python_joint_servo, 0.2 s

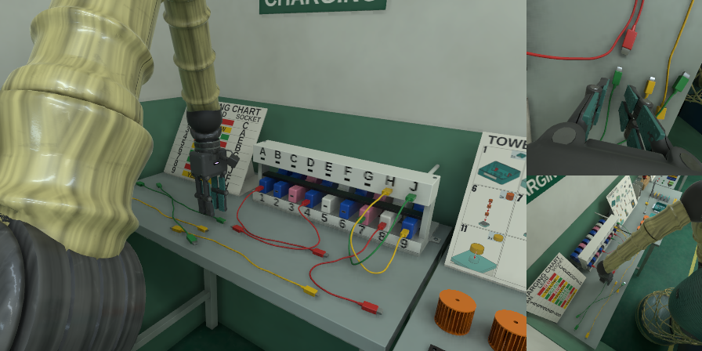R joints 146 -13 21 109 -8 -38 135, 650 24 39, -2 -8 -100, -97 25 0, 29. Torso joints 500. Base. Camera -48 -472 435, 84 42 -34, 46 -89 2
arm.servo_j([2.543, -0.230, 0.362, 1.903, -0.142, -0.657, 2.363])
arm.gripper.move(0.029)
torso.move(0.500)
base.move(0.000, 0.000, 0.000)

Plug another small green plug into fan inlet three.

arm.servo_j([2.531, -0.227, 0.359, 1.901, -0.147, -0.647, 2.351])
arm.gripper.move(0.022)
